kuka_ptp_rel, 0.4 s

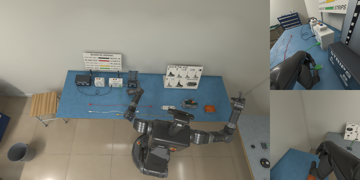R joints 32 63 15 100 35 -95 80, 460 -600 420, 63 13 -77, 19 -98 -1, 13, tips 18 27 106, 17 67 108, 6 44 74, -10 40 66, -22 39 60. L joints 29 26 -23 75 -10 -92 121, 537 417 30, 39 8 -92, 21 -98 0, 4, tips 18 -33 106, 19 -59 108, 6 -45 63, -10 -43 56, -22 -42 51. Torso joints 367. Base. Camera -375 279 1710, 49 4 -87, 18 -98 5

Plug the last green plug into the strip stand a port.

R: PTP_REL {A1 0.07, A2 -0.01, A3 -0.10, A4 -0.11, A5 -0.02, A6 0.07, A7 -0.02}
L: PTP_REL {A1 0.43, A2 -0.27, A3 -0.05, A4 -0.81, A5 -0.14, A6 0.35, A7 -0.05}
L: GRIP(0.0)
L: SET_thumb({thumb_x -0.4, thumb_y 3.9, thumb_z 1.1})
L: SET_index({index_x -1.5, index_y -3.8, index_z 2.1})
